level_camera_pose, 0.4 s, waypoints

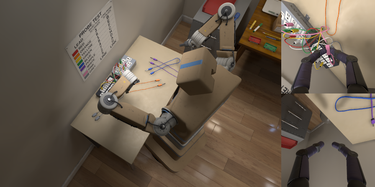R 312 1232 1003, -17 80 58, -96 0 -28, 21, tips 0 -19 146, 0 18 146. L -135 1256 655, -19 92 33, 30 38 -88, 7, tips 0 13 145, 0 -11 146. Base. Camera 1389, -2 90 43, 100 2 0
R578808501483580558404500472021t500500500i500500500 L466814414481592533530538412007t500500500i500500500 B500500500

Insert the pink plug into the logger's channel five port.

R578808501483580558404500472020t500499500 L459809410458585533483528406000t500491496i500515493
